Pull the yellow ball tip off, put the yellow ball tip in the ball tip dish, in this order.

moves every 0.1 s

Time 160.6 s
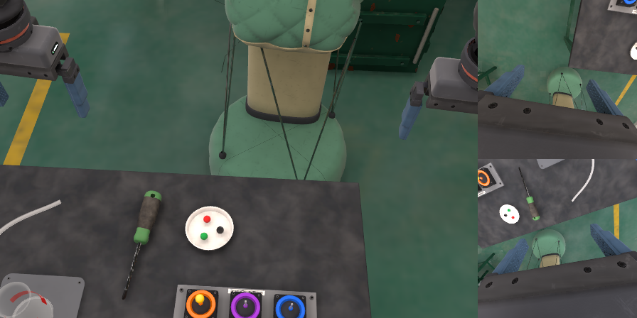C556 R433630355500600500401500517110e363595458 L575638346500600500401500517110e688602401

R500499501500500500460 L500499501
R506501496500500500460
R516506487500500500460
R526511477500501500460
R534515470500501500460e525495460
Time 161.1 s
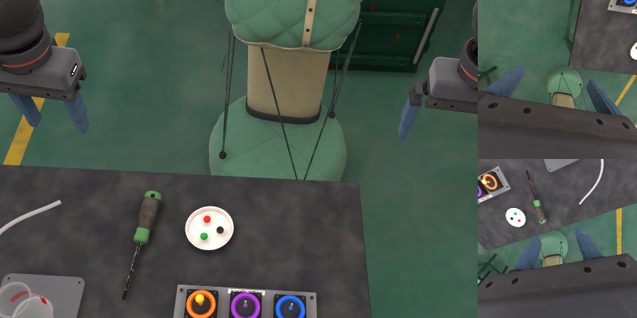C556 R441634347500600501402500518050e367594451 L575638346500600500401500517110e688602400

R538518467499501500474e529495457 L501499501
R538519467e530499456
R537520467499501500500e531502456
R536521468e532504456
R535522468e533507457
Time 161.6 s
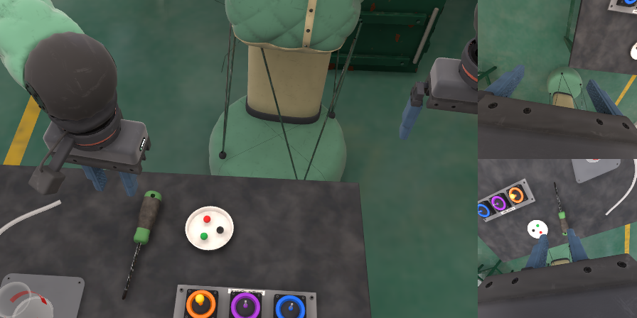C556 R461645328500600500402500519034e382592431 L576638346500600500401500517110e688602401

R535524468499501500500e534510458
R534527469e534513459
R533529470499501500500e534514461
R531533472e533517463
R528536474499501500500e532521465
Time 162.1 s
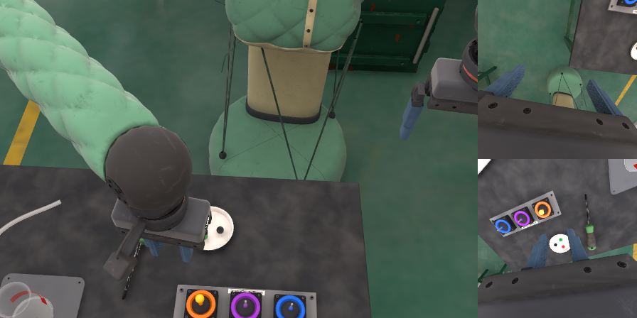C556 R479662311499600500402499521034e398597412 L576638346500600500401500517110e688602401

R523537479e527523470
R516536485500501499500e521522476
R508529492
R504523497
R501514500
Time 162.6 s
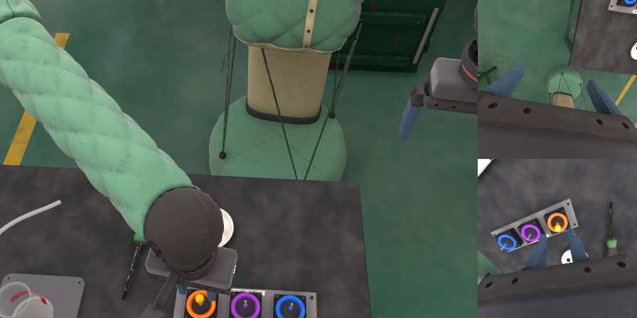C556 R486679305500600501402500522034e406605402 L576638346500600500401500517110e688602401

hold
hold
hold
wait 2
R498498502
R498497503
